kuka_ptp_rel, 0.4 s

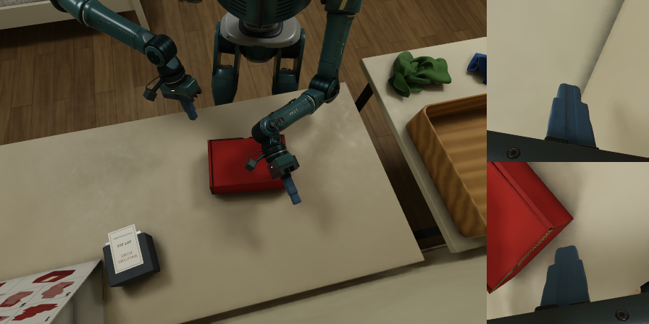R joints 97 66 -105 134 -106 59 -86, 389 -180 158, 31 29 -91, -32 -86 -39, 0. L joints 31 3 -40 86 -48 -77 -22, 621 136 148, 85 47 -23, -20 -12 -97, 0. Torso joints 385. Base. Camera 832 0 896, -38 -2 -92, -8 100 1

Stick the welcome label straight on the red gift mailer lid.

R: PTP_REL {A1 -0.02, A2 0.24, A3 -0.02, A4 0.04, A5 0.03, A6 -0.10, A7 -0.19}
L: PTP_REL {A1 0.03, A2 -0.09, A3 -0.07, A4 -0.02, A5 -0.10, A6 -0.08, A7 -0.03}
L: GRIP(0.1)
SET_base({forward 3.4, left -9.8, turn_left -0.78})
